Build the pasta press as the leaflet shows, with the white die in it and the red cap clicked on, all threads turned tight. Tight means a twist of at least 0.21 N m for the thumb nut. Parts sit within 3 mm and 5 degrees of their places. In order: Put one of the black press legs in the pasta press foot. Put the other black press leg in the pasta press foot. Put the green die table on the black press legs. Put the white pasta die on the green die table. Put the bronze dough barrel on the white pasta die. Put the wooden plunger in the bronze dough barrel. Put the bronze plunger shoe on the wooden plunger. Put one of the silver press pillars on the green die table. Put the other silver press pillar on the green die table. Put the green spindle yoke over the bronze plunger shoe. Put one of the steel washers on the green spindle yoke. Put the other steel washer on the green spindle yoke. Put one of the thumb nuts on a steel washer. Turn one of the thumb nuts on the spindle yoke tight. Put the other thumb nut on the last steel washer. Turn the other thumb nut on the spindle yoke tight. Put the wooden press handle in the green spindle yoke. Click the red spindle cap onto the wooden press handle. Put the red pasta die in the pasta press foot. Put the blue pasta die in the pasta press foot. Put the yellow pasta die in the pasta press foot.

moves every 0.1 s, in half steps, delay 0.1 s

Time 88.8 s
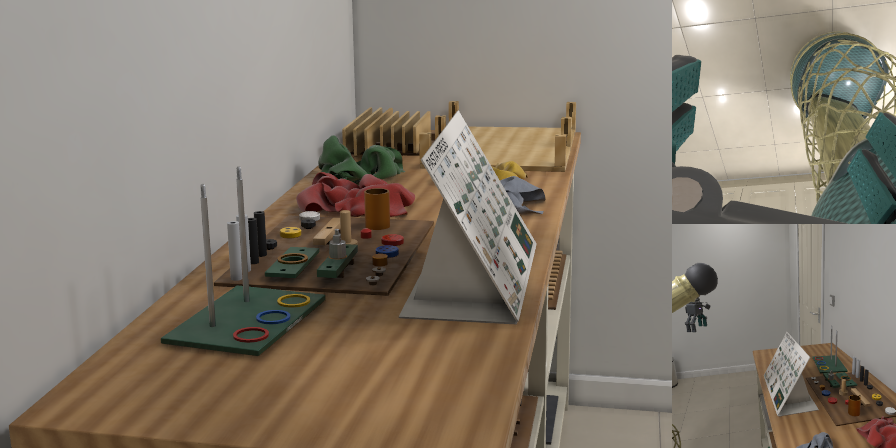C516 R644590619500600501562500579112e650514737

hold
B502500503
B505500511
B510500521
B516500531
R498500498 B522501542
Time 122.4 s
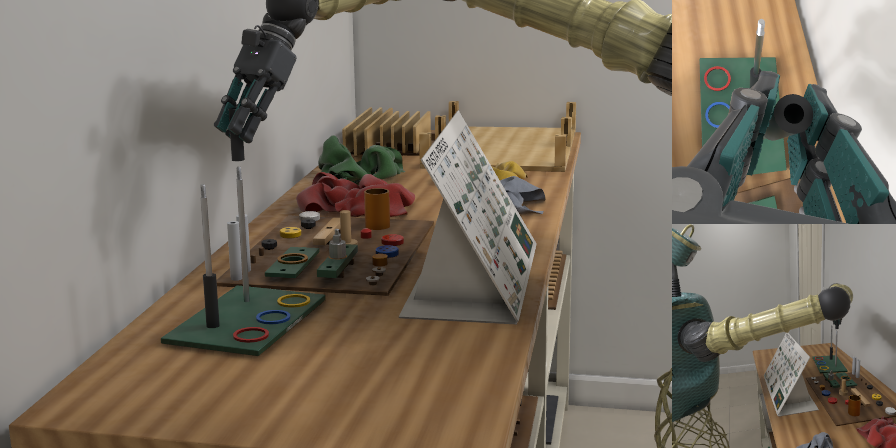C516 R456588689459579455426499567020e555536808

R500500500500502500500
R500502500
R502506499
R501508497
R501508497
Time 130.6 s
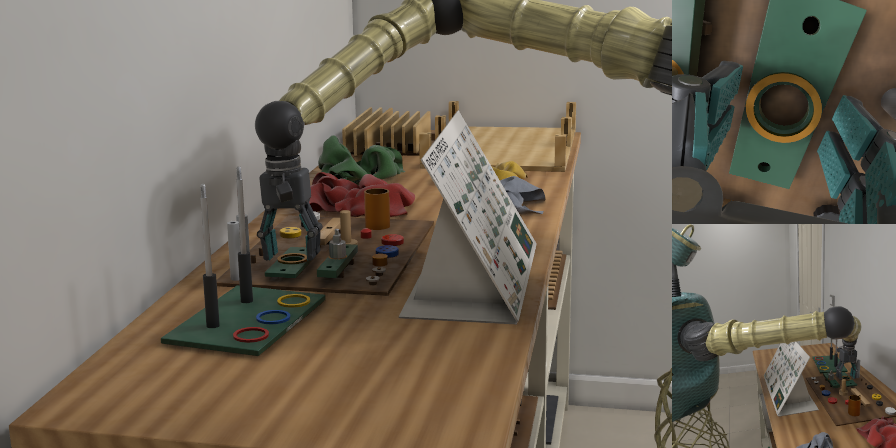C516 R474656735505600500404505526070e553553811

R502510499
hold
hold
R501498497500500500475
R501498497
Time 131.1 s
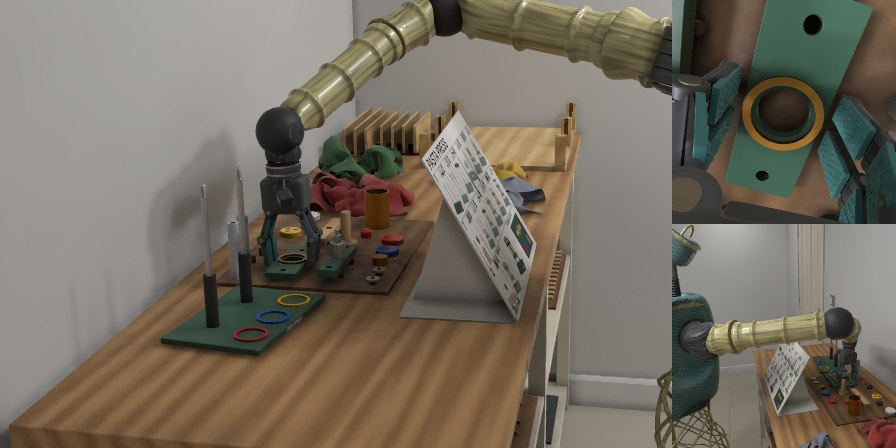C516 R474657735505600500404505526069e552554811

hold
hold
hold
hold
R500482500
R499460498
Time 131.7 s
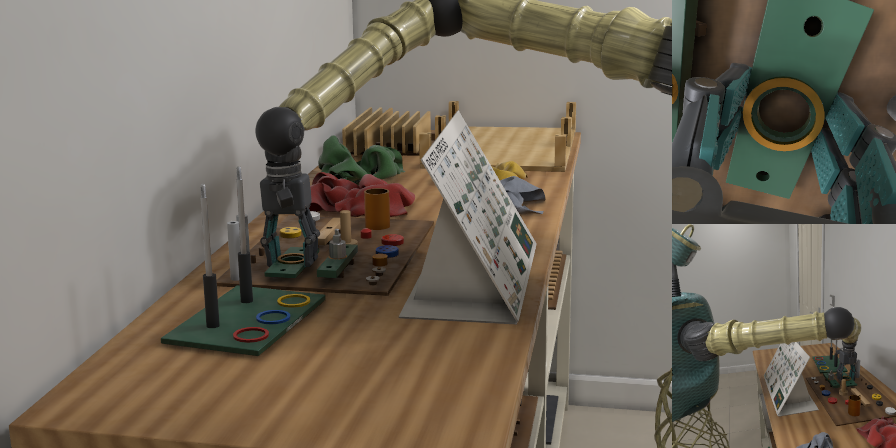C516 R474656735505600500404505526058e553553811

R499428492
R495404485e510470502
R492394477
R490394472500502500500
R486392467e498456481
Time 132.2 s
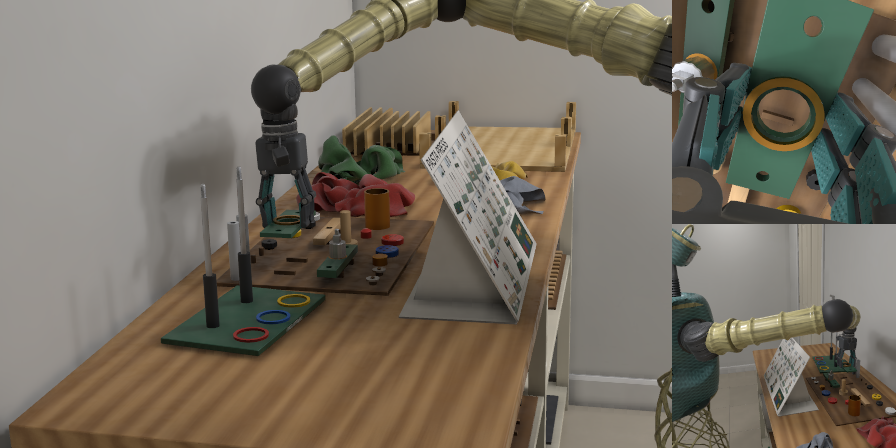C516 R472632731504600499404504527058e554544811

R487392466502502499500e495462478
R487392466502502499500
R486394463500502500500
R481404452500504500500e484460459
R474418435500504500500e473466444
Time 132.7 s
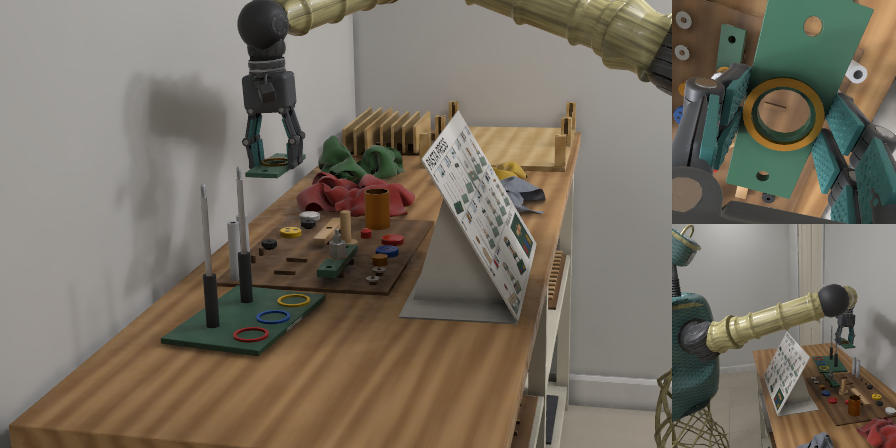C516 R468604721504600499405504530058e553533802

R464442417500504500500e461470425
R459462406502506499500e454478413
R458480398500506500500e451486408
R458490398500506500500e455492406
R456496399501506502500e456500404
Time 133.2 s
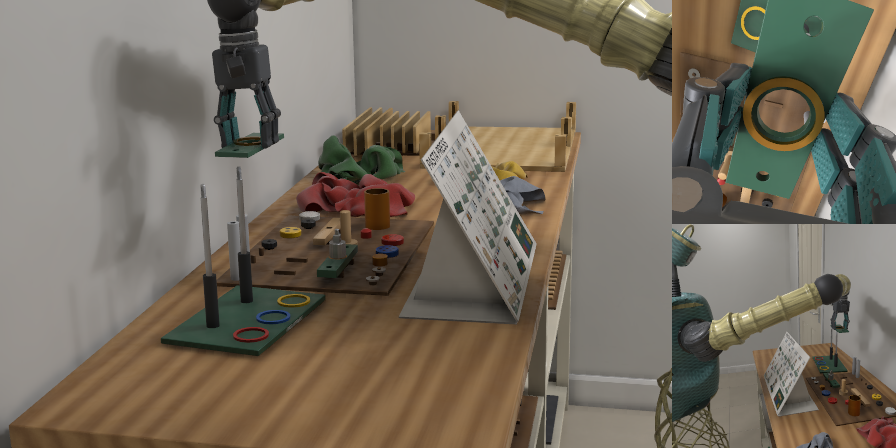C516 R458594695506600500406506534058e541527778

R457498401501508502500e460504404
R465506415
R474514435499504503500
R486516469
R497514493
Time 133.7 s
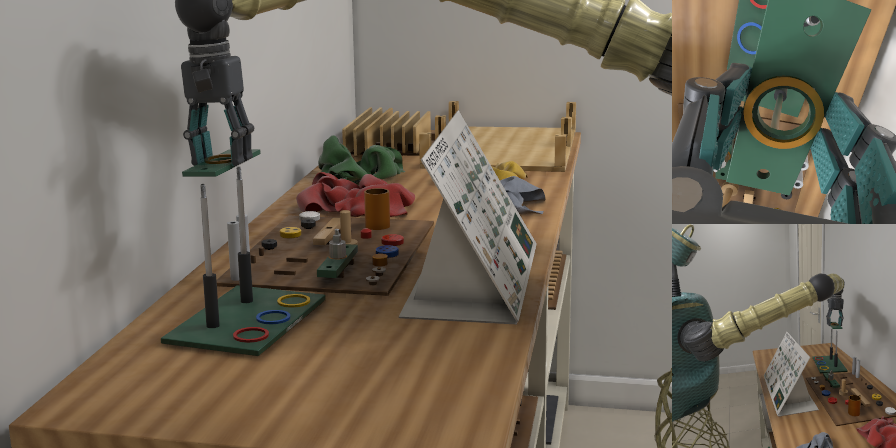C516 R450596675505600500408505539058e534529758

hold
R501500502
hold
hold
hold
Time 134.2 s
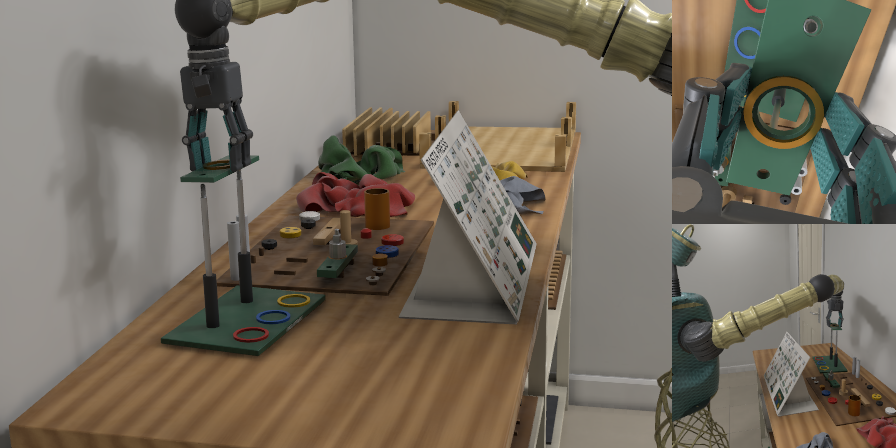C516 R450597675505600499408504539058e534529759

R500502500502500504500
R500504500503500507500
R502506499503500507500
R502508499
R500510500
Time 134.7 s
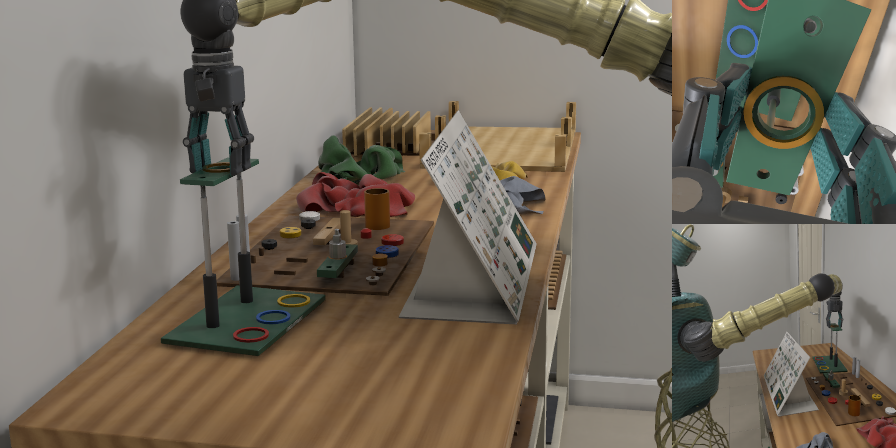C516 R450599675500600501408500539058e534528759

R500510500
R502508499
R502508499
R502508499
R501508497e496510502
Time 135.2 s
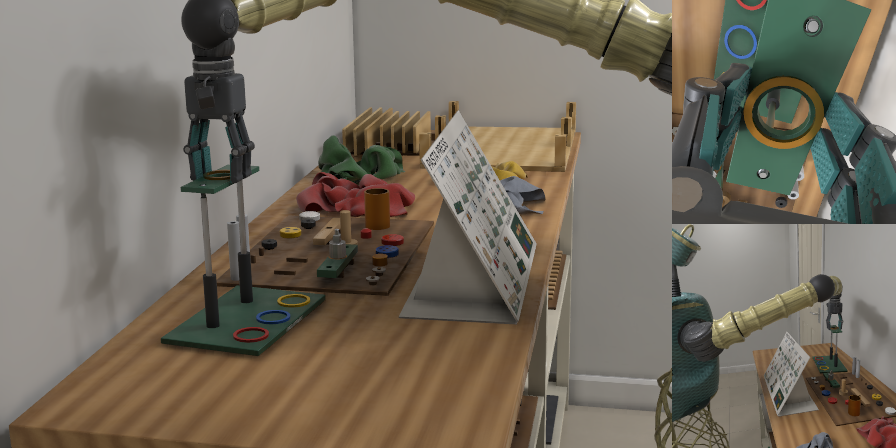C516 R450602676500600501408500539058e534529759

R499508498
R500510500
R502510499
R502508499
R502504499
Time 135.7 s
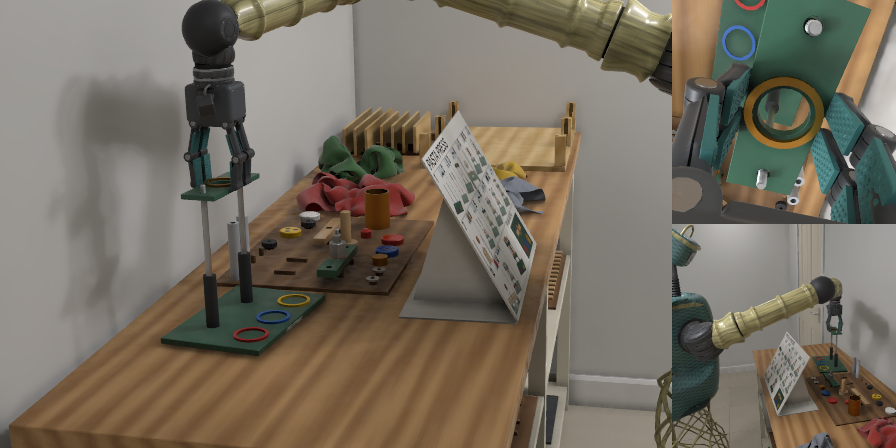C516 R450605676500600501408500539058e533531760

hold
hold
hold
R502520499
R502544499
R500558500e493526503
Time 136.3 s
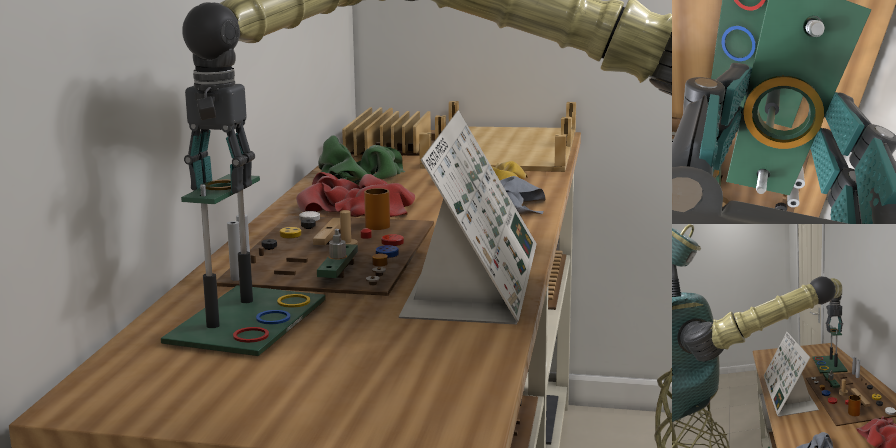C516 R450609676500600501408500539058e533533760

R499556498e490530502
R500556500e491528500
R502556499e490526498
R501558497e491530500
R502558499
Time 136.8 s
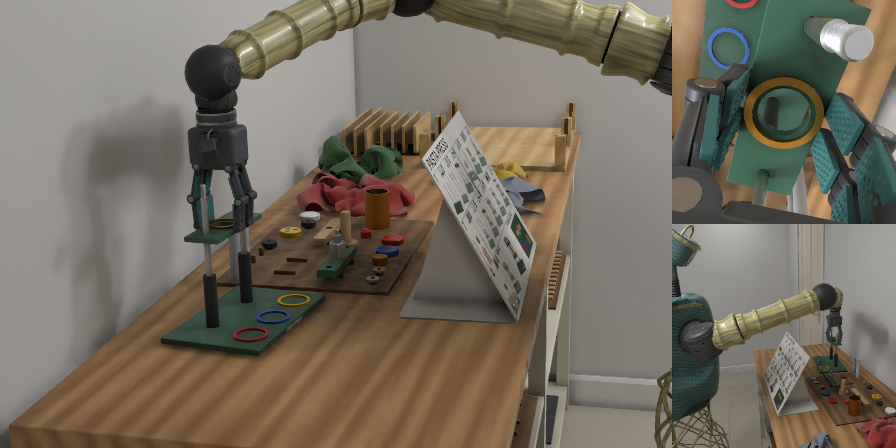C516 R450625676501600501408500539058e530541759

R500546500
R502534499
R501520497
R502512499
hold
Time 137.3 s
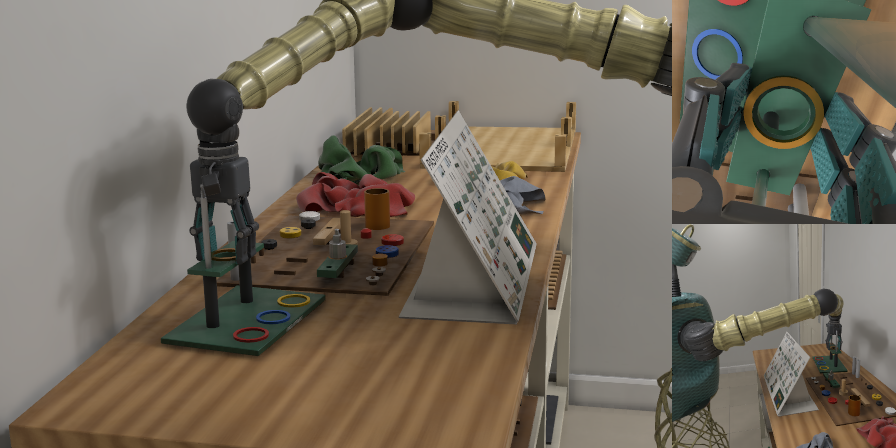C516 R450635676501600501408500539058e529545758

hold
hold
hold
hold
R502498499500500500510
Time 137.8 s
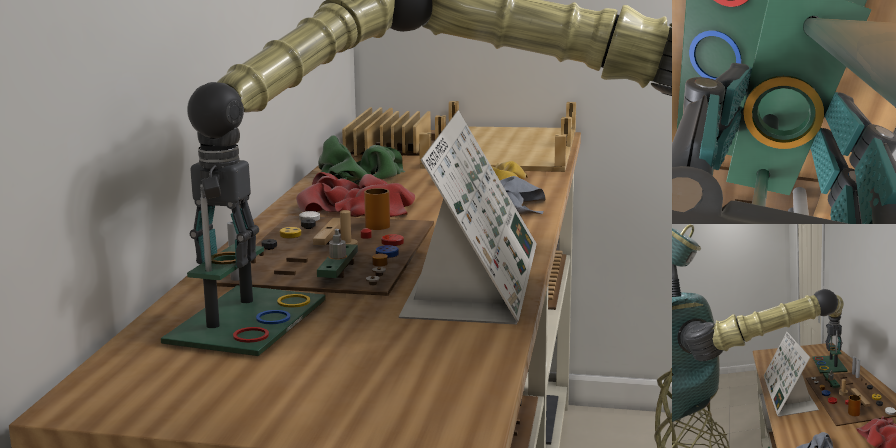C516 R450636676501600501408500539058e529545759

R502498499500500500507
hold
hold
hold
hold
R499470498
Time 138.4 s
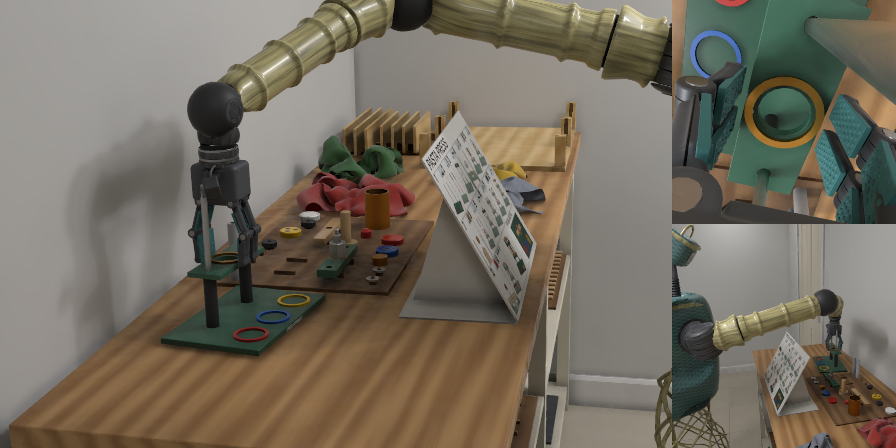C516 R450636676501600501408501538065e529545759

R500438500e509472507
R507410510e513462516
R515408524e522456530
R525430552e531460556
R537466580500500500497e536478583
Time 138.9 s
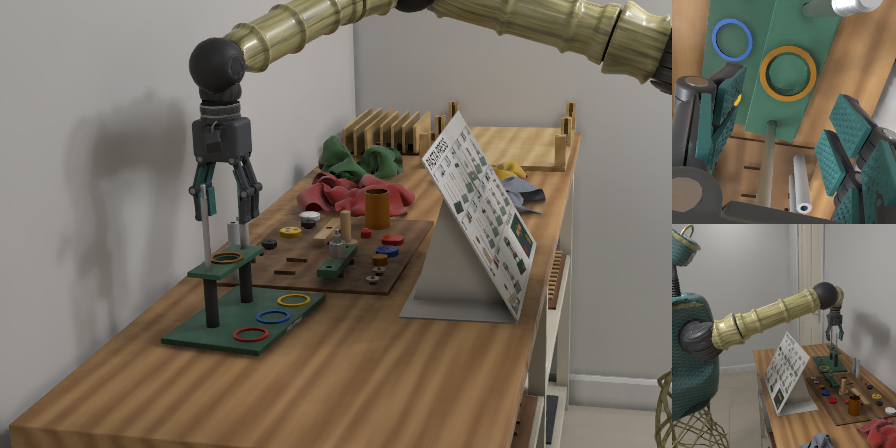C516 R452616681500600501408500539065e534535766

R543498599500500500497e540492596
R544516601e542502595
R545524598e544508592
R547522597e547508588
R547522597e549514588
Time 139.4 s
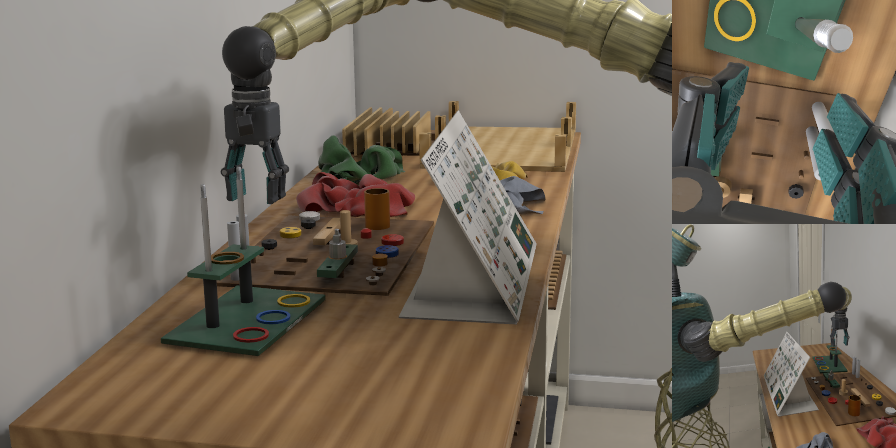C516 R464619709500600501408499539062e545535793

R547520597e552516584
R545524598501500497497e555520581
R545524598e558522579
R545522598e562522578
R547520597e562526573
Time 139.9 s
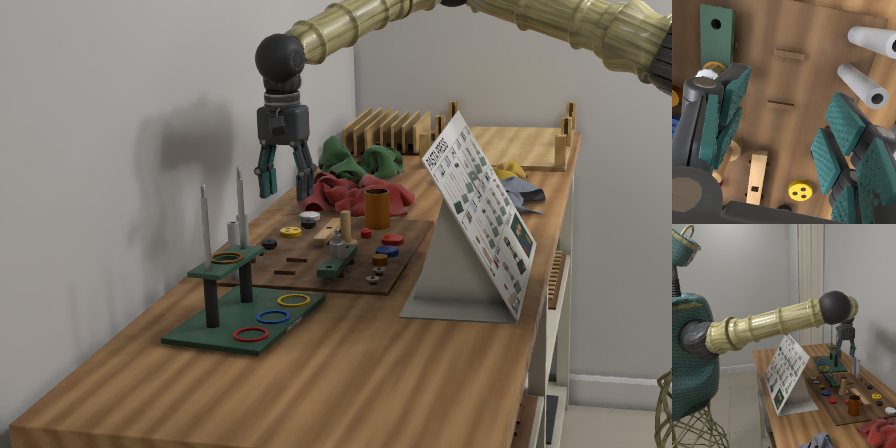C516 R475626736500600500408500539059e560541816

R546520596e566530572
R544522596e569532568
R544524596e569536564
R543522599502500499497e573540562
R537522600
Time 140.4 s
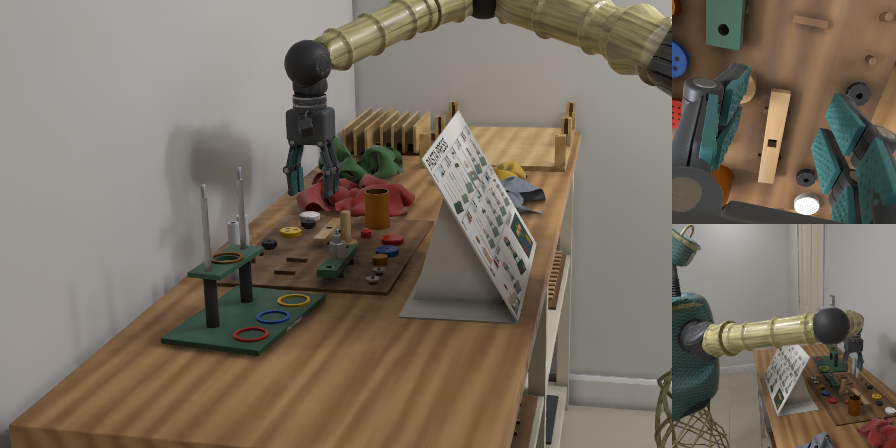C516 R487632764500600500408500538058e579550836

R527526602
R512526604
R500526605
R488528603
R479530603501500502500e521524513
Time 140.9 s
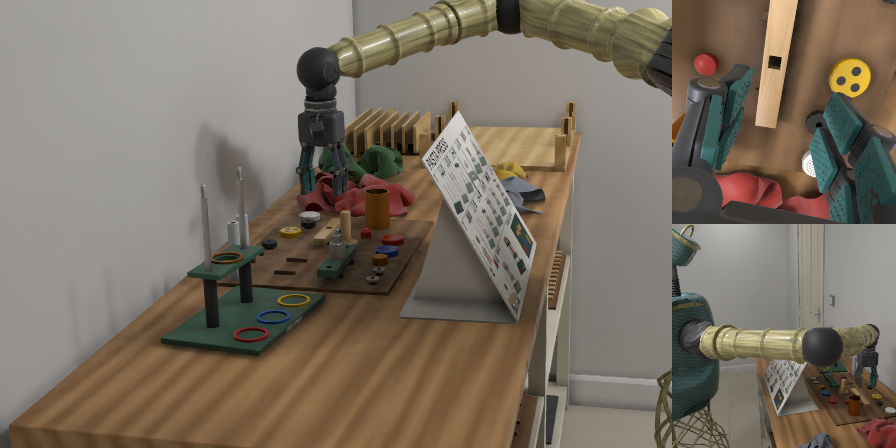C516 R488639792501600500408501538056e593559845

R474530601e512520508
R474530596e502518504
R477530582503500501500
R484532557
R490524528
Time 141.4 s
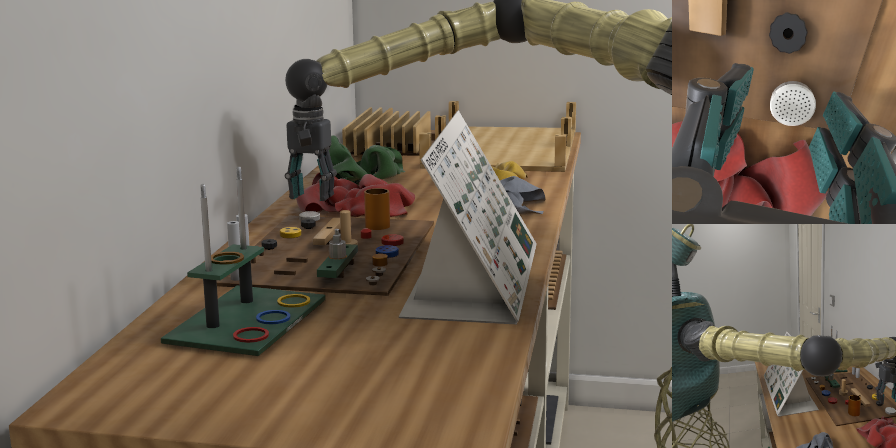C516 R481649816501600500408501538056e594563846

R497512503
hold
hold
hold
hold
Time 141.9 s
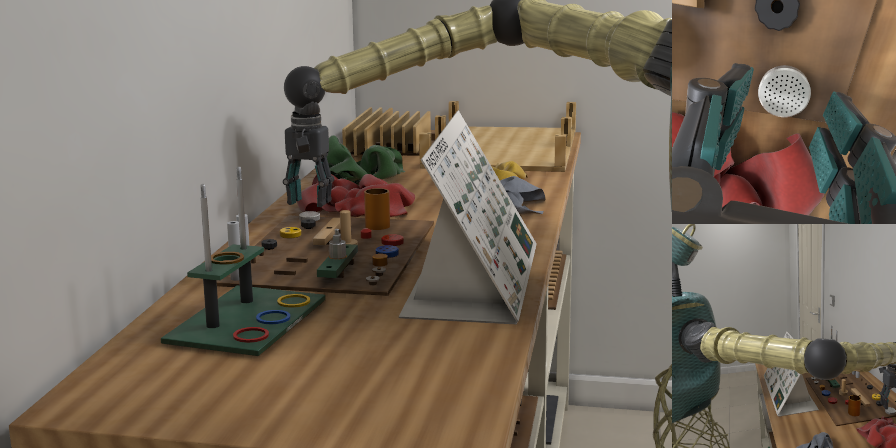C516 R481651818500600500408500538056e594563846

hold
R502496490
R502496488
R502498490
hold
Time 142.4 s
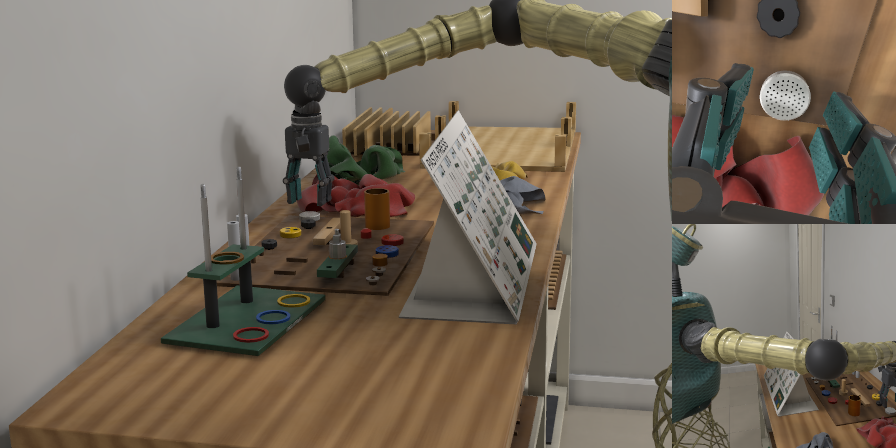C516 R481650816500600501408500538056e594562846

hold
hold
R499518503
R499532507
R499534507
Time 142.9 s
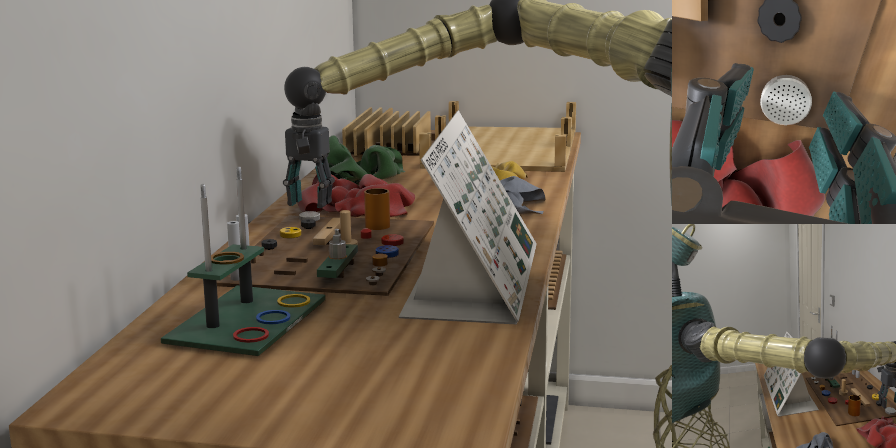C516 R481653816500600501408500538056e593563846

R500530504
R501522502
R501514502
hold
R501504502
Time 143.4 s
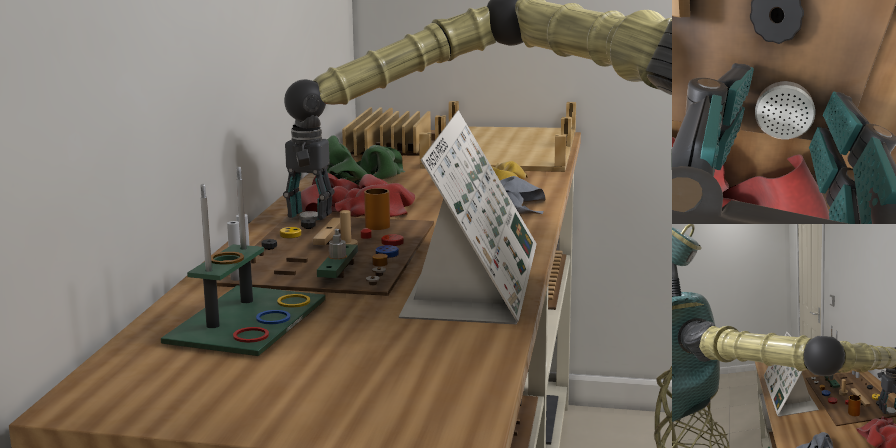C516 R481658817500600501408500538056e592563845

hold
hold
hold
R500498500499500498475
hold
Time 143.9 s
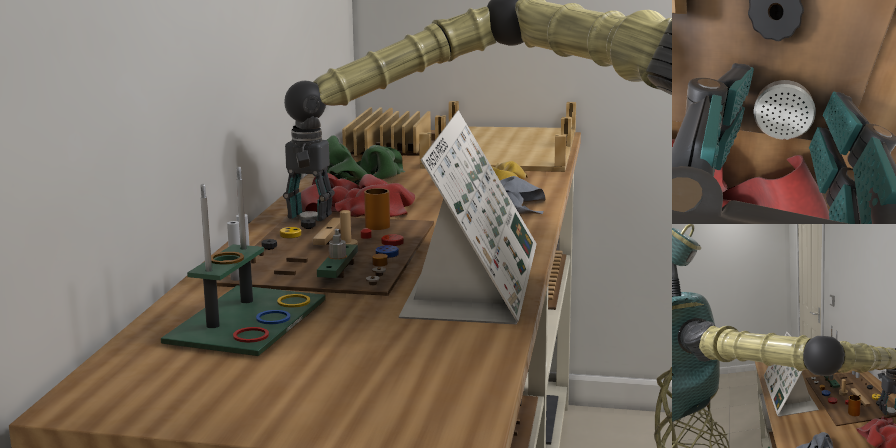C516 R481658817501600500408501538054e591563845

hold
hold
hold
hold
hold
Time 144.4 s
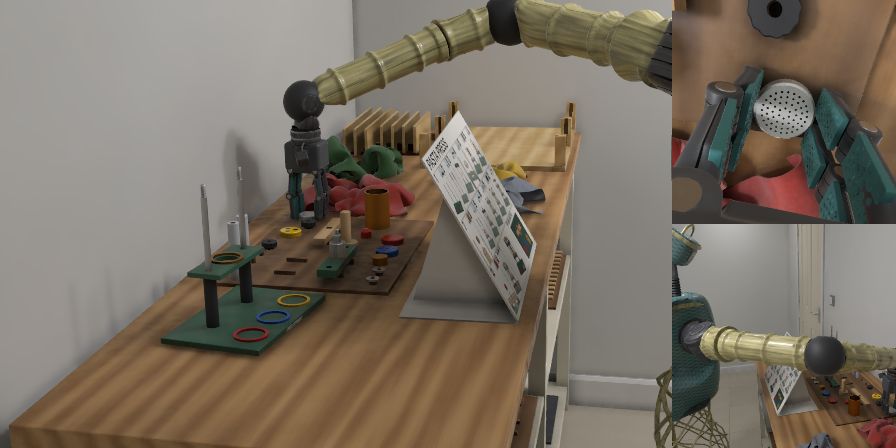C516 R481658817501600500408501538042e591563845

hold
R502500499
R501502502
hold
hold
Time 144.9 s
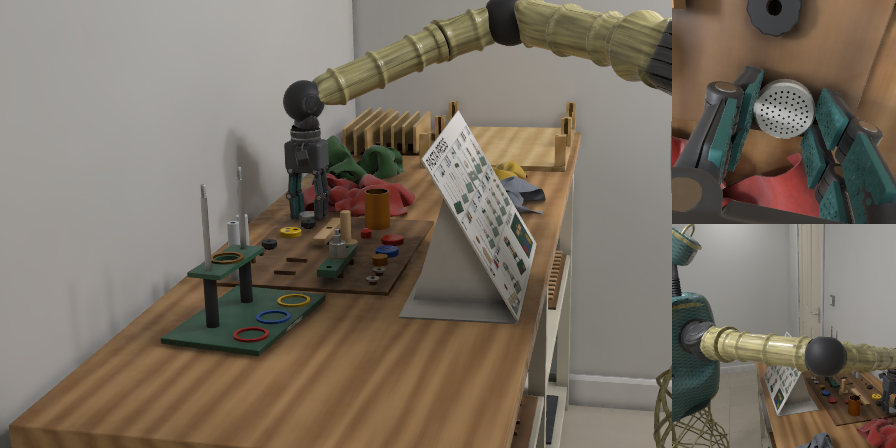C516 R481658818501600500408501538042e591563845

R502484499
R500464496
R496442480
R491430460
R484432433
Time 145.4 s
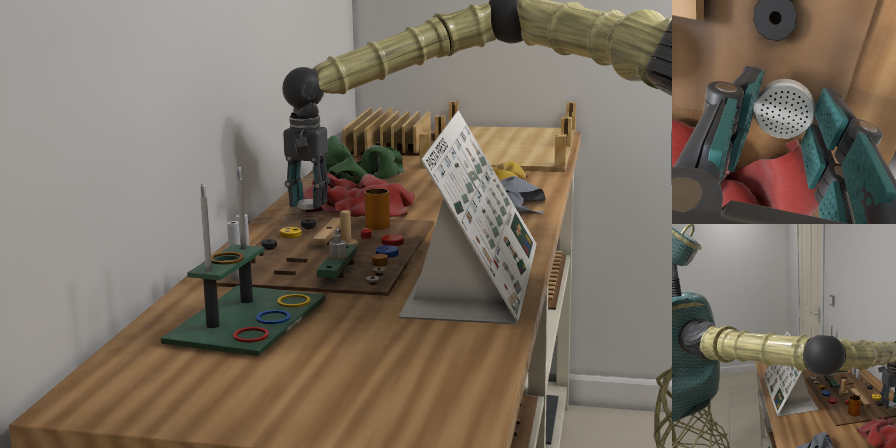C516 R480647814501600500408500538042e592561845

R481444410e467478479
R478450398502498499500
R478452398
R478448398500498500500
R478452400
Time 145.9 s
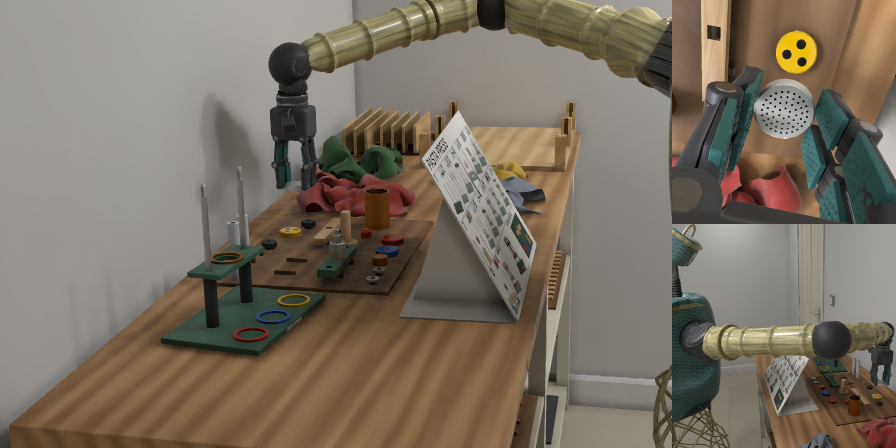C516 R474633789501600501407500537042e581551837

R477452401498498501500e460476467
R476454406498498501500e459480466
R478456409e460476463
R476456410500498500500e457472457
R475456413e455470452
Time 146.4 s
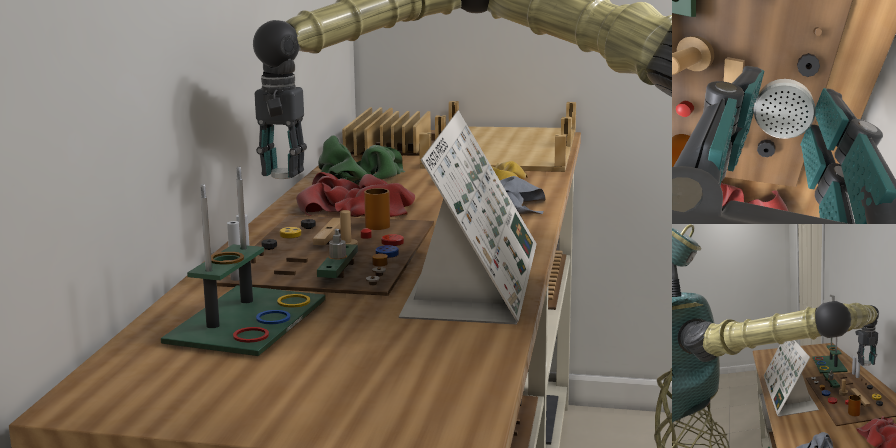C516 R469619761500600502407500536042e568542825

R477458416497498499500e456470449
R476454410e457470447
R479448402500498500500
R479448398501498502500
R478450400
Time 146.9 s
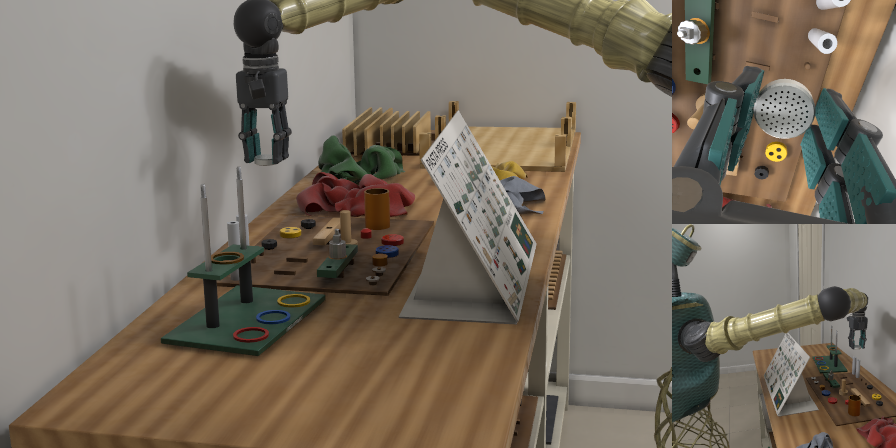C516 R463607736501600501406500535042e557533808

R477454403498498501500e459474435
R475458406e460480432
R475464402500498500500e459480426
R477468397500498500500e459482422
R478478394e460486419
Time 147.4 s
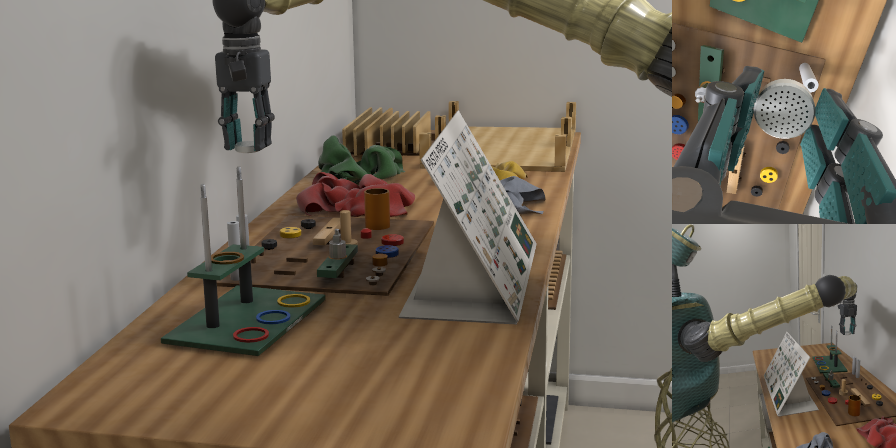C516 R457596709501600501406501533042e546527788

R475488397501498502500e460494417
R472496396
R475510397498498501500
R479532411498498501500
R483552431e470528446
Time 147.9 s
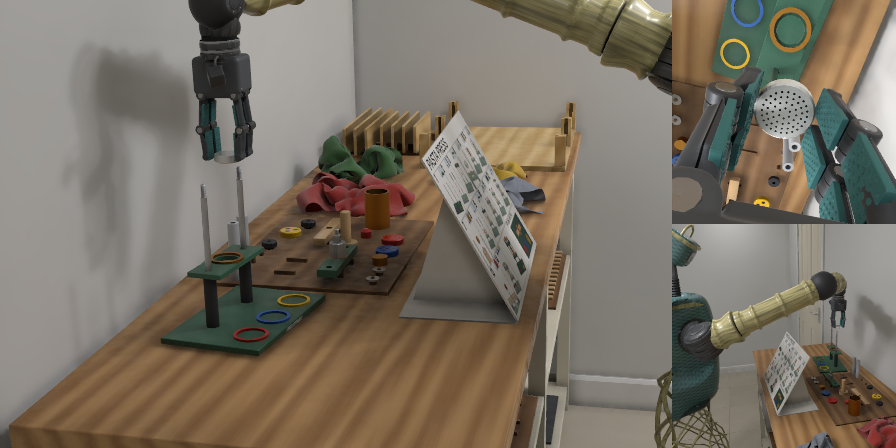C516 R451597682501600501405501531042e536526764

R491572460e476538471
R495584485e483538490
R500588496e487538499
R502586499e487538501
R500580500e489534500
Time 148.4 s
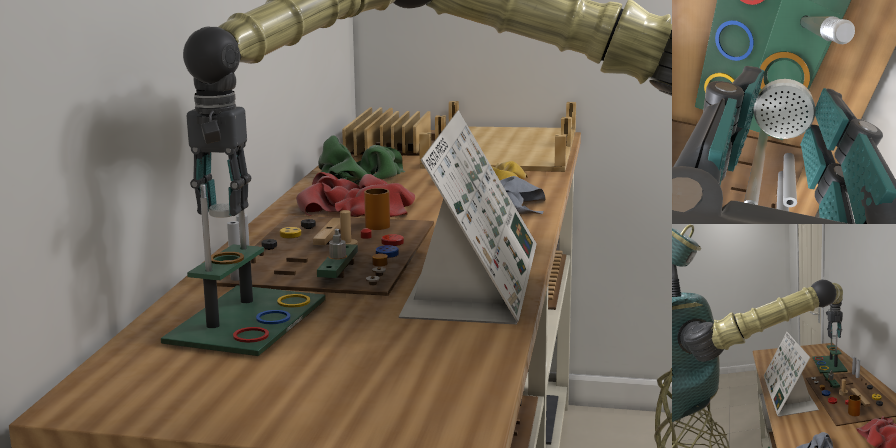C516 R450620676501600501405501531042e532537759

R501568502e489532500
R503544501
R502522499
R501504497
R502502499
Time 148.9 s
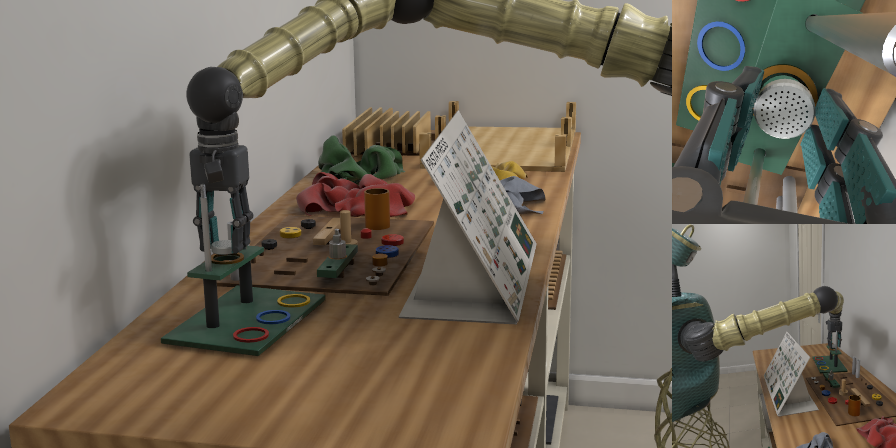C516 R450630676500600500405500531042e530542759

hold
hold
hold
hold
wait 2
R501500502
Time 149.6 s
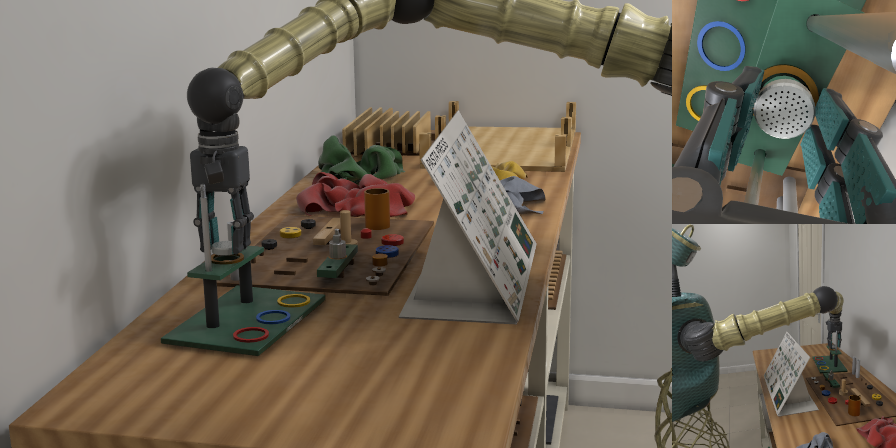C516 R450631676501600501405500531042e530542759

hold
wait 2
R501500497
R502504495499500498500
R502506495
R501508497499500498500
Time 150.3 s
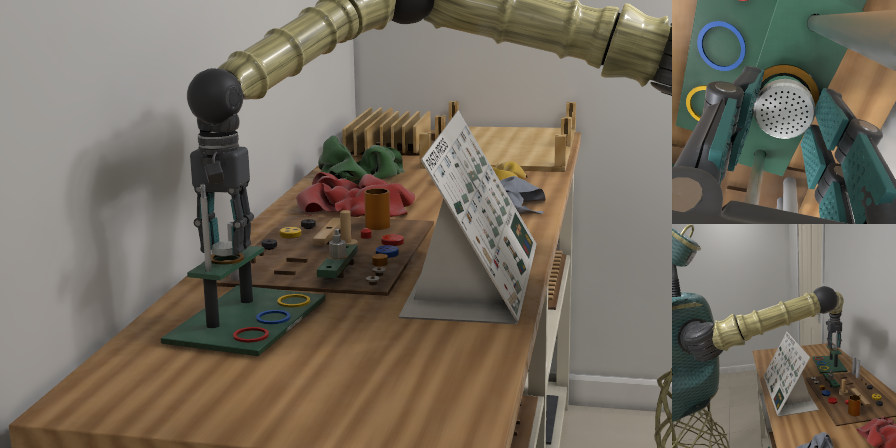C516 R450631676501600500405501531042e530542759

R500508500
R500510500
hold
R502502499
hold
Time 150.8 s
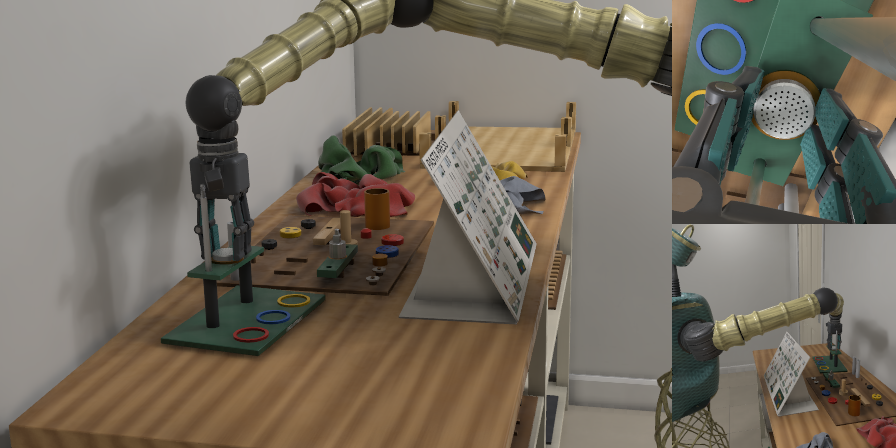C516 R450634676502600500405502531042e530543759

hold
hold
R500500500500500500510
R500500500500500500509
hold
